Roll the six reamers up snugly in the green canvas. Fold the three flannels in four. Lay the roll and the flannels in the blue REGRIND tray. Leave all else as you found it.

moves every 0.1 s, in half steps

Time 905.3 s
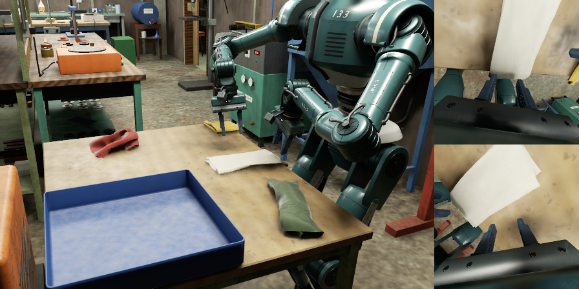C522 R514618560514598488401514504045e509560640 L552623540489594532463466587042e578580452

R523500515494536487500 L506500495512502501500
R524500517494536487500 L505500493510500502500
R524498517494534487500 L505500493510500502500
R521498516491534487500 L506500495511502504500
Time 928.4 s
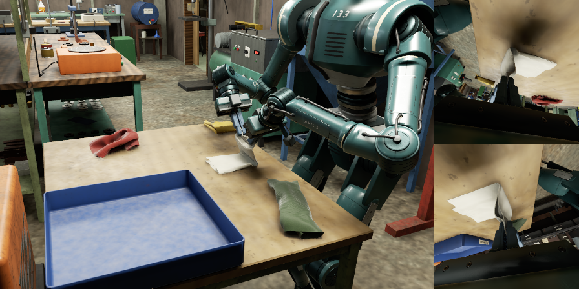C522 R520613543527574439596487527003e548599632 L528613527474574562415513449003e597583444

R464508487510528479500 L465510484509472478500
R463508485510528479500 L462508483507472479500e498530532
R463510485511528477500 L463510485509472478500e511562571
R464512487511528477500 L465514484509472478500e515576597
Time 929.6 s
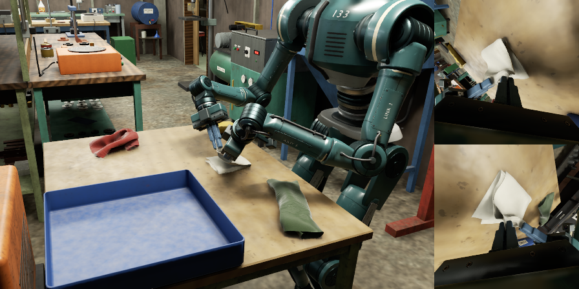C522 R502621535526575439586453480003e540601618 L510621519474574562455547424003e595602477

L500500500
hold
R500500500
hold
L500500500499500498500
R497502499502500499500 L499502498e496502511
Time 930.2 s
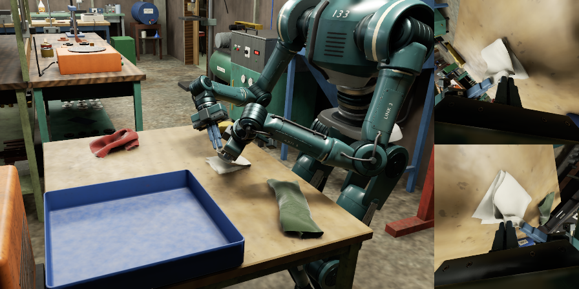C522 R502621535526574439586453480003e541601618 L510621519474574561456547424003e595602477

R495506498503500496500 L496506497501500497500e494504519
R492510497502500495500 L494510496502500495500e490502521
R487512496504500494500 L491514496503500492500e487498513
R484514495504500494500 L488516495503500492500
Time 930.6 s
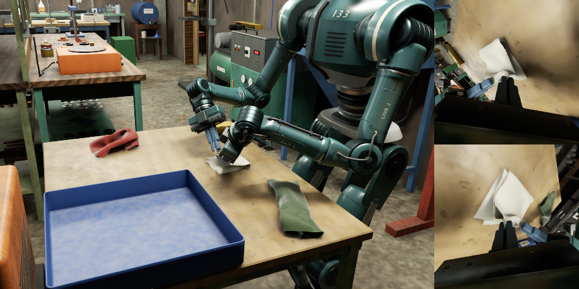C522 R500623535529575440584450479003e539600616 L508623518476574562457550424003e593603480

R486516494503500492500 L488518495503500492500
R487518496502500495500 L491518496504500494500
R487518497503500496500 L491518496502500495500
R490518498 L493518495
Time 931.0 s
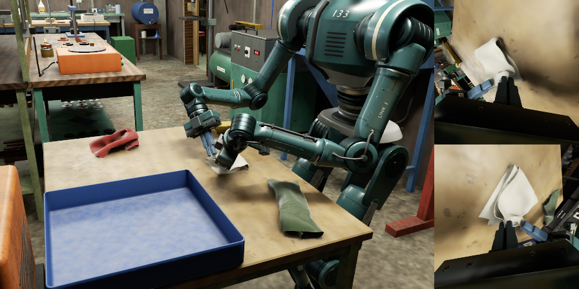C522 R497626534532574441582447478003e536599613 L506627517480574564460553426003e590602481

R492512497 L496516496
R495508498 L496510497500500500504
hold
hold
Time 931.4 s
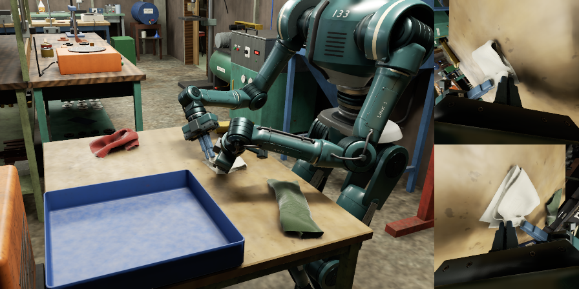C522 R496628533533574441582447478003e536599612 L505629517480574565460554426003e590602481

L500502500
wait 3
R500500500500500500514 L500502500498500501514
hold
hold
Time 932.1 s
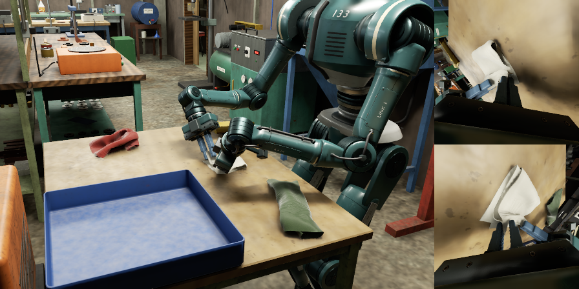C522 R496628533532574441582447478017e536599612 L505629517480574564460553426003e590602481

R500500500
hold
hold
L500498500
R500498500
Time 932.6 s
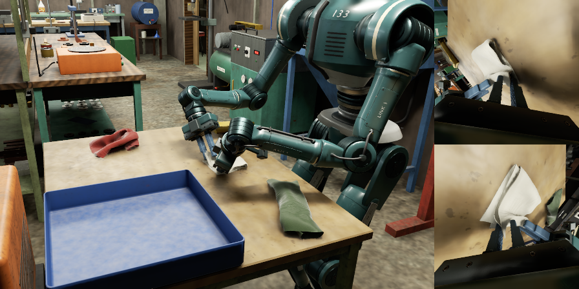C522 R496628533532574441582447478017e536599612 L505629517480574564460553426017e590602481

L500496500
R499498498
R497496499500502500500 L499496498
hold
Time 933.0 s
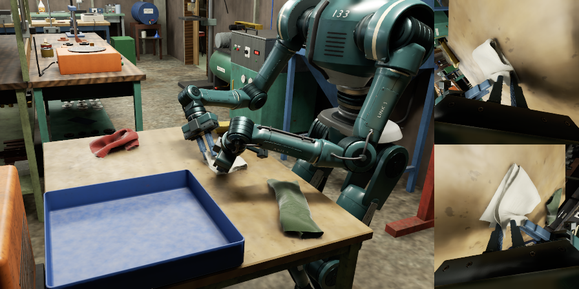C522 R496628533532574441582447477017e536599612 L505628517480574564460553426017e590602481

R500498500 L498496501
hold
L500498500
hold
hold
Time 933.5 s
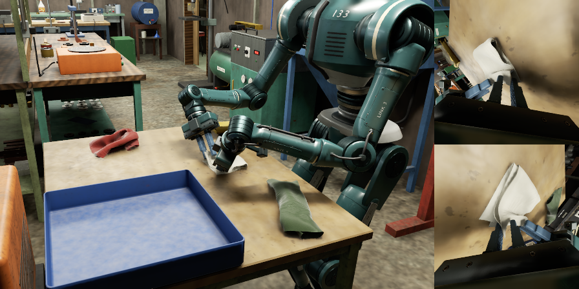C522 R496627533532574441582447477017e536599612 L505628517480574564460553426017e589602480

hold
R499498503
R497496508 L502500495
R494494514 L504498489
R492494520 L506498486
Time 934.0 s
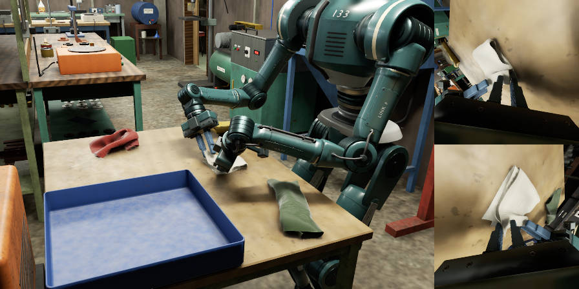C522 R495627535532574441582447477017e535599613 L505628516480574564460553426017e590602480

R489492523497498499500 L506496486501500502500
R490490525 L507494483
R489488523 L507492483
R491488522 L509490482
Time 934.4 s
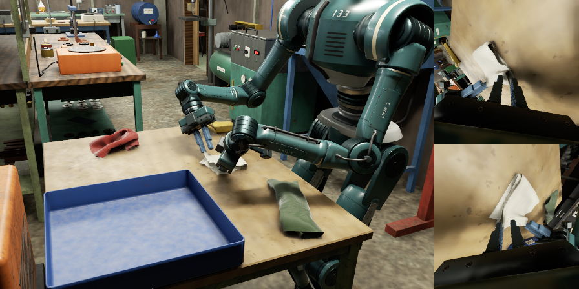C522 R493624540533573441582446478017e535598616 L507626512479574564459553426017e591602478

R488488521 L507488483
R491488522 L506488481
R491486522 L508488480
R492488520 L507488483
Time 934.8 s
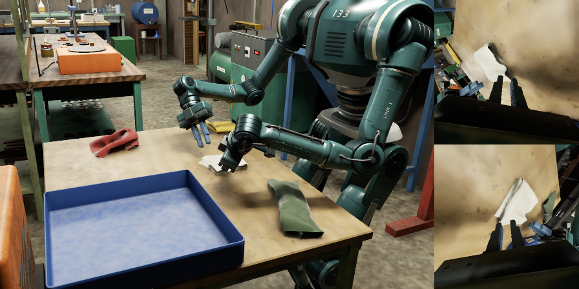C522 R491622544533574441582446478017e534597619 L509624508479574564459553426017e593601476

R494490514 L505490488
R496494509 L503494492
hold
hold
hold
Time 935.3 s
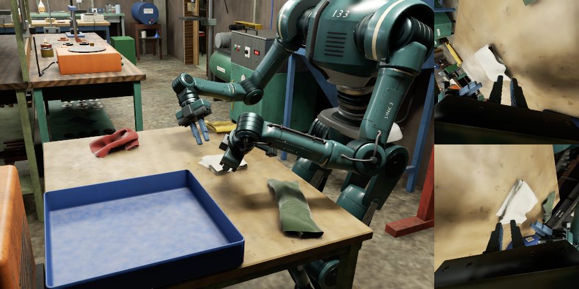C522 R490620547533574441582446478017e533596620 L509622506479574564459553426017e593601475

R502500499501500502540 L502498499501500502527
R504500496504498503540 L501496497502500504500
R510498493509494509540 L503490496504502509500
R513494487512490514537 L504482494508504516500
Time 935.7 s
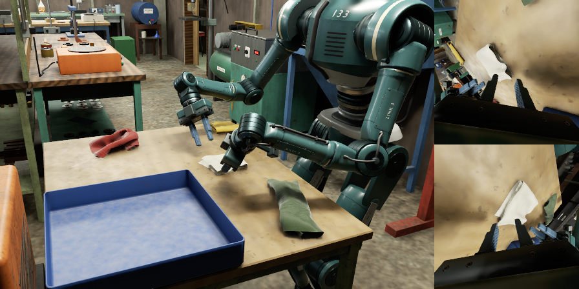C522 R491620546532576444584450479036e533596619 L510621506477572565457553427036e594602475

R519492484514486520500 L506474490512506523500
R523492479519484524500 L508468489516508528500
R525494478522482525500 L508468489517508529500
R525496478521482523500 L508468489515508530500
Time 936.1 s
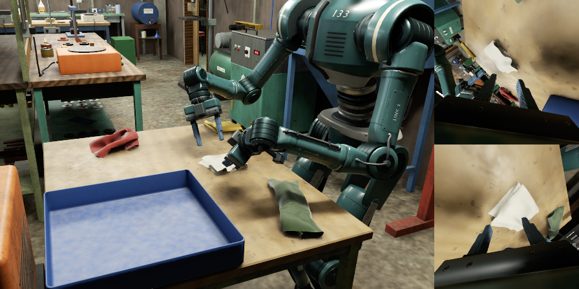C522 R496619541522589460594469484064e530595617 L512614504467558574442549436044e600603474

R522500478520480521500 L508470489514508533500
R524506477522478521500 L508472489513506534500
R522510478522478518500 L508472489513504534500
R522514478522478518500 L509472491511504535500
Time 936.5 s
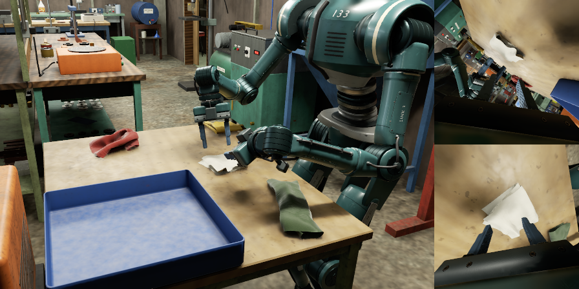C522 R501620536514596477599485495064e527594612 L513608501458542581428538443044e606604475

R523516479520478517500 L509474491511504535500
R521516480520478517500 L509472491512504537500
R518516482519480515500 L509474491513504534500
R514516484515484512500 L509478491511502530500
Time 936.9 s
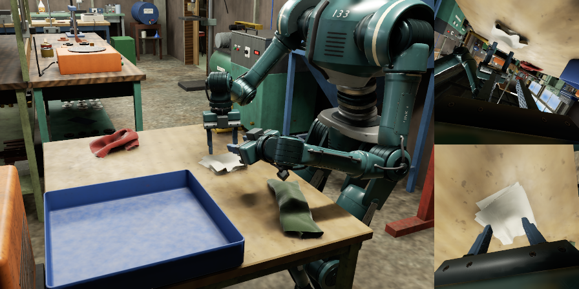C522 R506624532504600493599496509064e525593605 L515602500452523585418522447044e610606478

R510518488511488508500 L508480494508502530500
R506520495507490505500 L509482496507500528500
R504522498506492504500 L506482495508500525500
R504520498504494503500 L506482495508500525500
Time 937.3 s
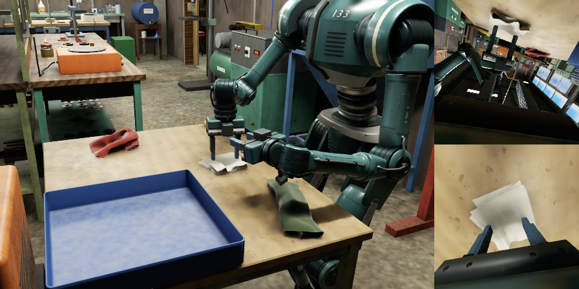C522 R507628531501600499599500516064e525593602 L517598498449509585415508448044e613607481

R501518497503494501500 L506486495506498521500
R502516499503496501500 L505490497505498518500
R502508499503498501500 L502492499504500512500
R500504500
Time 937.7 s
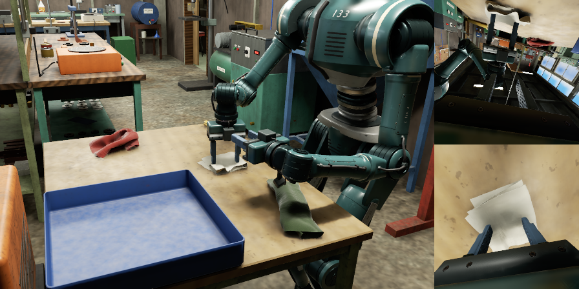C522 R507631531500600501598500519064e525593601 L518596498448500585415500448044e613607484

L500498500
L500500500500500500500
hold
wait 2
R500502500
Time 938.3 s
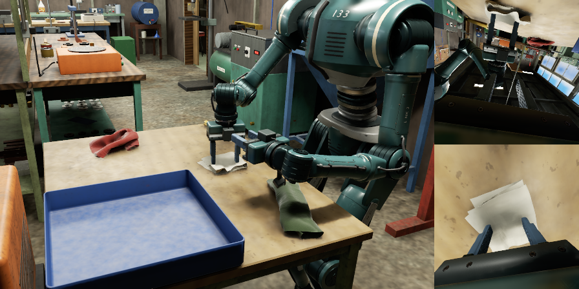C522 R507631531500600501598500519064e525593601 L518596498448500585415500448044e613607484

R502504499
R502506499
hold
R500502500
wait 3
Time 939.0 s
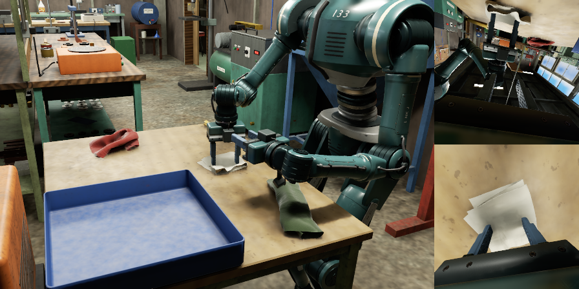C522 R507632531500600500598500519064e525593601 L518596498448500585415500448044e613607484

R500502500
R500504500
R500506500
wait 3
R501504502500498500500
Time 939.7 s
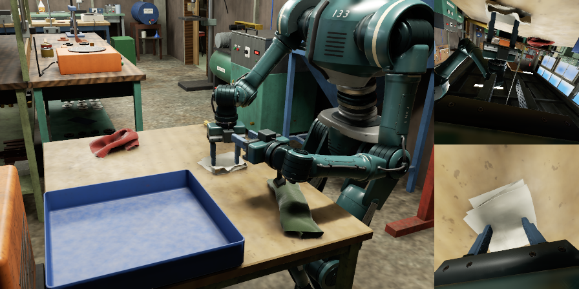C522 R507632530500600500598500519063e525593601 L518596498448500585415500448044e613607484

R499504503500494500500
R497504508499486498500
R495504512499478498500
R493504517502470499500
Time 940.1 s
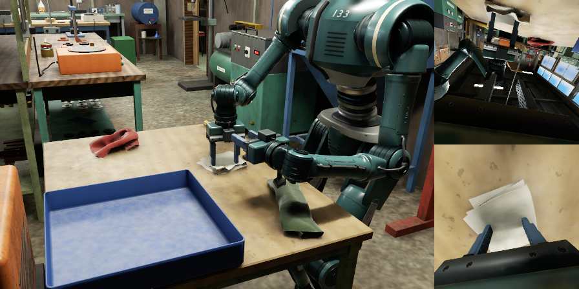C522 R507632532500600500596500528063e524593603 L518596498448500585415500448044e613607484

R490504521502466499500
R488504521499462498500
R488504521499462498500 L500500500
R489504523502462499500
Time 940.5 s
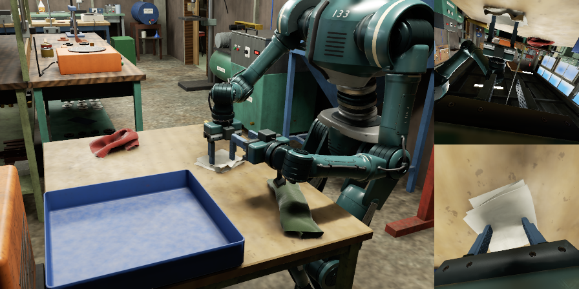C522 R505632536500600499585501552064e522590607 L518596498448500585415500448044e613607484

R489504523502462499500
R491504522502460499500
R489504523502460499500
R489504523502462499500
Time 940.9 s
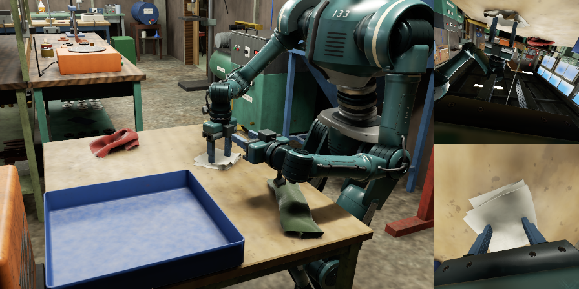C522 R503632540500600500567501574064e519588612 L518596498448500585415500448044e613607484

R489504523501462497500
R489504523501462497500
R489504523500462500500
R488504524500462500500
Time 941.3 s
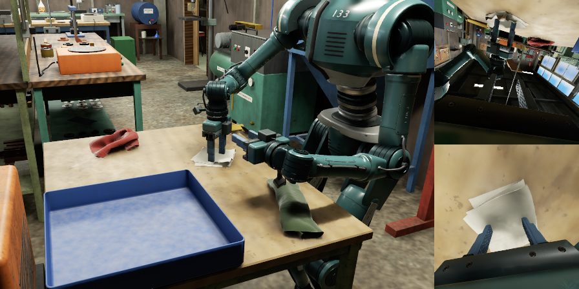C522 R500632544500600499544501590064e517585617 L518596498448500585415500448044e613607484

R488504524502460499500
R487504522502460499500
R488504524502462499500
R488504524502462499500
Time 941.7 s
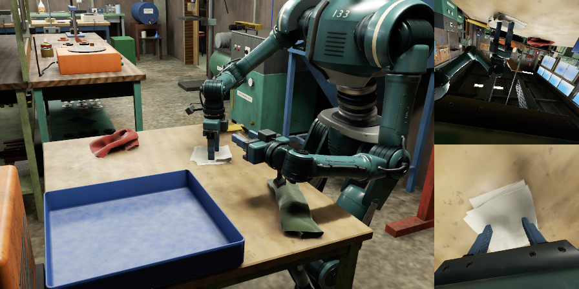C522 R498632548500600499517501598064e516582621 L518596498448500585415500448044e613607484

R488504524502462499500
R488504524502460499500
R486504525500460500500
R488504524500462500500
